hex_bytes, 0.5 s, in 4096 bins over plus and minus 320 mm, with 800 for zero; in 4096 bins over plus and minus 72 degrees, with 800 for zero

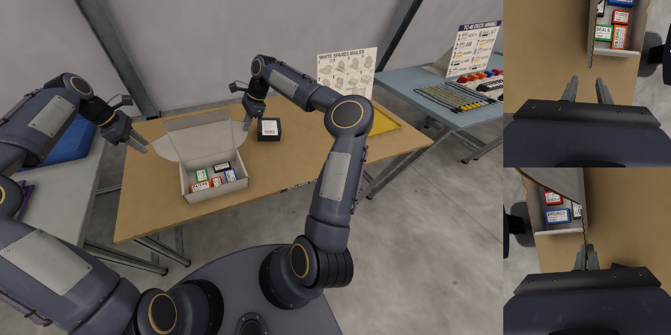R -24 439 549, -30 95 -13, -32 3 95, 2. L -386 427 428, 32 94 7, 32 -4 -95, 34. Base. Head -18 52. Camera 622, 0 79 61, 100 0 0

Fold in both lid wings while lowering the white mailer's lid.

800800800800800800FEE8567FF8468028017F0BB1800800800800800
